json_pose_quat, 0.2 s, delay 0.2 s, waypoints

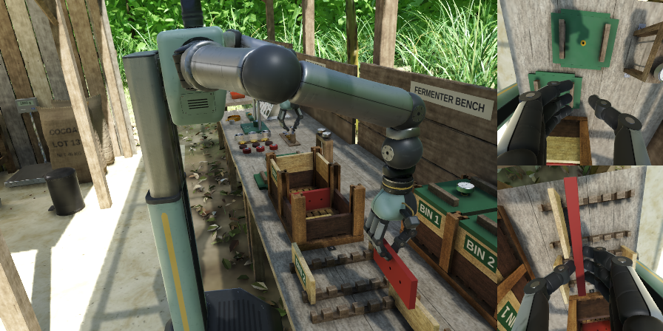R 467 -510 192, -5 0 -100, -100 -3 5, 8, tips 0 -15 144, 23 11 147, 0 11 147, -23 11 146. L 404 432 219, 0 1 -100, 99 10 0, 24, tips 0 22 145, 23 -20 147, 0 -20 147, -23 -20 147. Base. Camera 152 -1165 690, 2 93 -38, 99 -6 -8
{"right": {"position": [0.467, -0.510, 0.192], "rotation": [0.014, 0.719, -0.695, -0.018], "gripper": 0.008, "thumb": [0.000, -0.015, 0.144], "index": [0.023, 0.011, 0.147], "middle": [0.000, 0.011, 0.147], "ring": [-0.023, 0.011, 0.146]}, "left": {"position": [0.404, 0.432, 0.219], "rotation": [0.002, -0.669, -0.743, -0.004], "gripper": 0.024, "thumb": [0.000, 0.022, 0.145], "index": [0.023, -0.020, 0.147], "middle": [0.000, -0.020, 0.147], "ring": [-0.023, -0.020, 0.147]}, "base": [0.000, 0.000, 0.000]}

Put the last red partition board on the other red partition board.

{"right": {"position": [0.457, -0.419, 0.237], "rotation": [0.020, 0.613, -0.790, -0.023], "gripper": 0.000, "thumb": [0.000, 0.015, 0.127], "index": [0.023, -0.006, 0.139], "middle": [0.000, -0.007, 0.139], "ring": [-0.023, -0.005, 0.139]}, "left": {"position": [0.405, 0.432, 0.219], "rotation": [0.000, -0.669, -0.744, -0.003], "thumb": [0.000, 0.023, 0.145], "index": [0.023, -0.021, 0.147], "middle": [0.000, -0.021, 0.147], "ring": [-0.023, -0.021, 0.147]}, "base": [-0.001, 0.000, 0.000]}
